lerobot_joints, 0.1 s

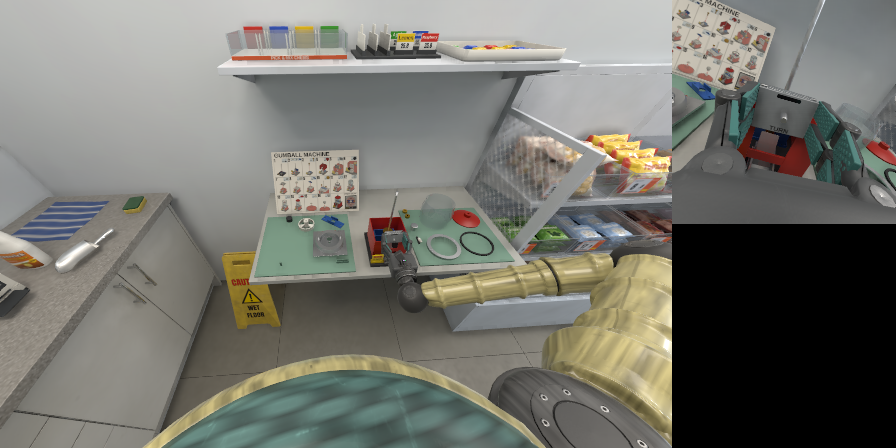R joints 69 73 64 134 -42 84 112, 618 -363 141, 98 -20 -1, -19 -98 7, 65. Torso joints 769. Base. Head -14 44. Camera 130 -21 761, 70 -17 -70, -24 -97 0
{"j1.pos": 69.1, "j2.pos": 73.1, "j3.pos": 64.3, "j4.pos": 134.3, "j5.pos": -41.8, "j6.pos": 83.7, "j7.pos": 112.1, "grip.pos": 58, "t1.pos": 768.9, "forward.pos": 0.0, "left.pos": 0.0, "turn_left.pos": 0.0, "pan.pos": -13.9, "tilt.pos": 44.0}

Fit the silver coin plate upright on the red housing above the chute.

{"j1.pos": 69.0, "j2.pos": 73.0, "j3.pos": 64.1, "j4.pos": 134.2, "j5.pos": -42.0, "j6.pos": 83.9, "j7.pos": 112.2, "grip.pos": 48, "t1.pos": 769.0, "forward.pos": 0.0, "left.pos": 0.0, "turn_left.pos": 0.0, "pan.pos": -13.9, "tilt.pos": 44.0}
